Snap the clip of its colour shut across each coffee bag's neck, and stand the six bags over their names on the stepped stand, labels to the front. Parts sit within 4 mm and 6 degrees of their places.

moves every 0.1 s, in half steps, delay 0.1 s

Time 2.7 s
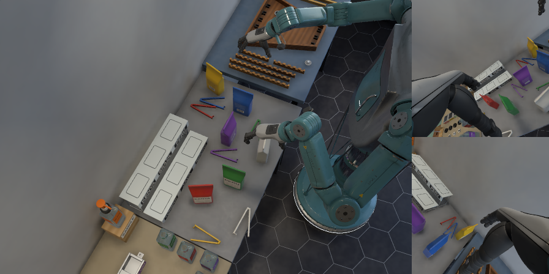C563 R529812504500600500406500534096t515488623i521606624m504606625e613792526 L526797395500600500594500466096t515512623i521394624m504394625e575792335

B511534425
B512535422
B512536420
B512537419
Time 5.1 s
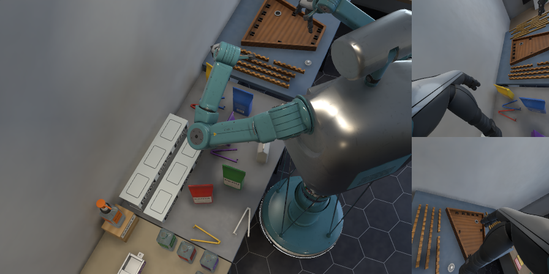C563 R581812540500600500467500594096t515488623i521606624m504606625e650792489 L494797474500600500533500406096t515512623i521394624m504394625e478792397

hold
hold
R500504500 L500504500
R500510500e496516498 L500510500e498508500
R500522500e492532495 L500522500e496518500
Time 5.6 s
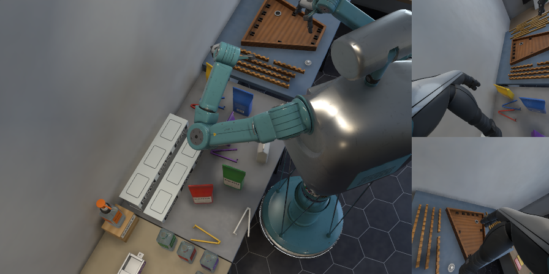C563 R581813540500600500467500594096t515488623i521606624m504606625e650793488 L494797474500600500533500406096t515512623i521394624m504394625e478792397

R500534500e490544495 L500532500e496530502
R500542500e492550495 L500540502e496538500
R500550500e493556493 L500550500e496542496
R500554500e493558493 L500556500e497544492
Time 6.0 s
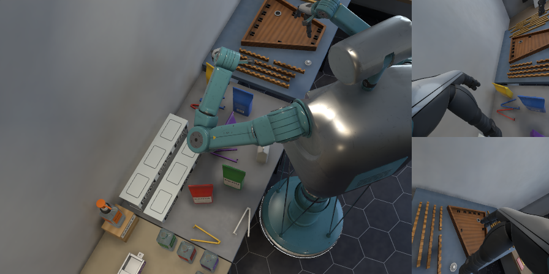C563 R581822540500600500467500594096t515488623i521606624m504606625e649804487 L494806474500600500533500406096t515512623i521394624m504394625e477799397

R500550500e494554495 L500550500e496544496
R500546500e496550500 L500544500e496542502
R500542502e494550501 L500542500e496542502
R500544500e494550501 L500544500e496542502
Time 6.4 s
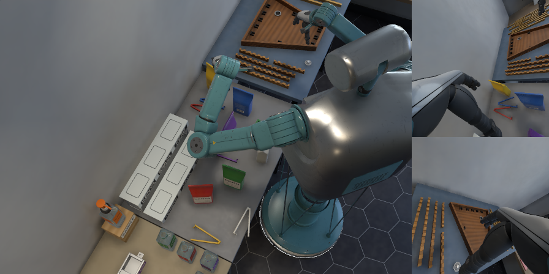C563 R581833540500600500467500594096t515488623i521606624m504606625e648815486 L494817474500600500533500406096t515512623i521394624m504394625e477809396

R498546500e494550499 L498544500e496542502
R500546500e496550500 L498546500e496542502
R500542500e496550502 L500544500e496542504
R500544500e496550502 L500544502e496542504
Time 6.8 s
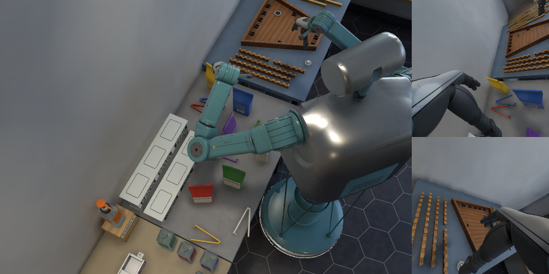C563 R581841540500600500467500594096t515488623i521606624m504606625e647825487 L494826474500600500533500406096t515512623i521394624m504394625e476817396

R500546500e494550501 L500544502e496542504
R500546500e494552501 L500546500e496542502
R500544500e494552501 L500544498e496542502
R500542500e494550501 L500542500e494540503
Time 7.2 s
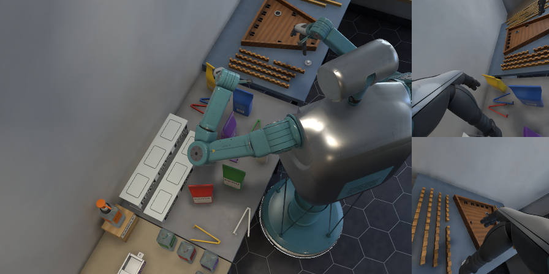C563 R581852540500600500467500594096t515488623i521606624m504606625e646836487 L494836474500600500533500406096t515512623i521394624m504394625e475826396

R500544500e496550502 L500544500e494540501
R500542500e494550503 L500542500e494540503
R500542500e494552503 L500542500e494542503
R500544500e492554501 L500544500e494540501
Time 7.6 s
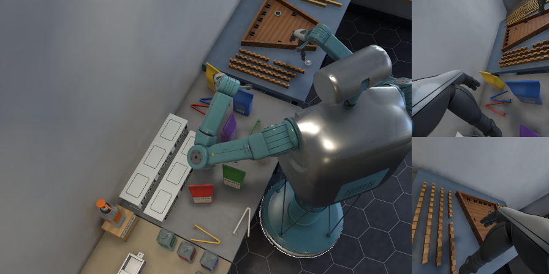C563 R581860540500600500467500594096t515488623i521606624m504606625e645847487 L494844474500600500533500406096t515512623i521394624m504394625e474835397

R500544500e492554501 L500544500e492538501
R500536500e490552503 L500536498e491536505
R500524500e489544507 L500526498e491530509
R500512500e490528503 L500514500e491516505
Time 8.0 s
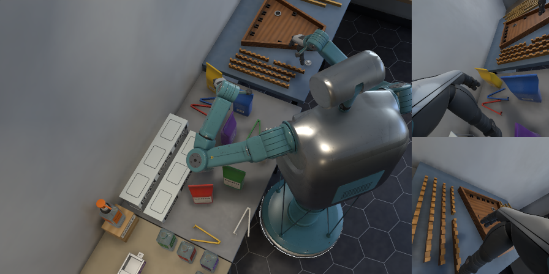C563 R581867540500600500467500594096t515488623i521606624m504606625e643858488 L494851474500600500533500406096t515512623i521394624m504394625e472842397

Re494510497 L500504500e496502500
hold
hold
hold
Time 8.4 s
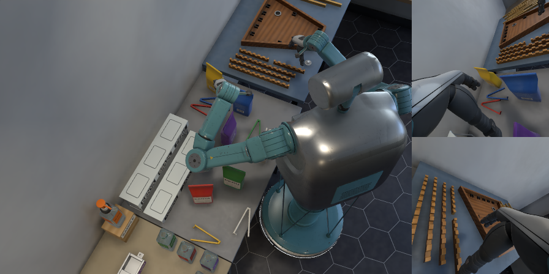C563 R581867540500600500467500594096t515488623i521606624m504606625e642859488 L494852474500600500533500406096t515512623i521394624m504394625e471843397

hold
L494506503500502500500t500499500i500501500m500502500
L487512507500506500500t500493501i500507501m500507500
L476522516500512502500t500489501i500512501m500512500
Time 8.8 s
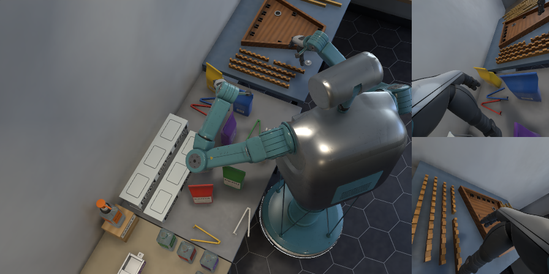C563 R581867540500600500467500594096t515488623i521606624m504606625e642859488 L493853474500600500531500405096t515510624i521397625m504396625e471843396

L466534523500516502500t500486501i500514501m500512500
L453546531500522504500t500487500i500512500m500512500
L442554536500528504500t500488500i500511500m500512500
L433562541500532504500t500487500i500511500m500512500
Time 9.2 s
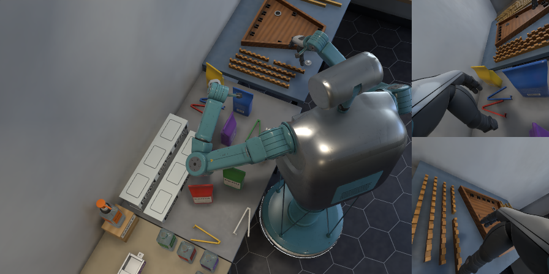C563 R581867540500600500467500594096t515488623i521606624m504606625e642859488 L484861480498600500516500401067t515494624i521413625m504411625e472843393

L431564543500534504500t500486500i500512500m500512500
L431566545502534504500t500488500i500512500m500512500
L431566545501534506500t500490500i500512500m500512500
L429566545501534506500t500491500i500506500m500511500
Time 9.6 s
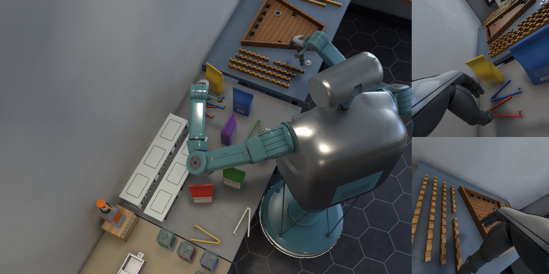C563 R581867540500600500467500594096t515488623i521606624m504606625e642859488 L469875490495600500492500400038t515480624i521427626m504426625e473845397

L431564543501534506500t500493500i500506500m500505500
L438566540502530504500t500497500i500504500m500504500
L446566533502526504500t500501500i500502500m500501500
L464562522502518504500t500493498i500506498m500504499
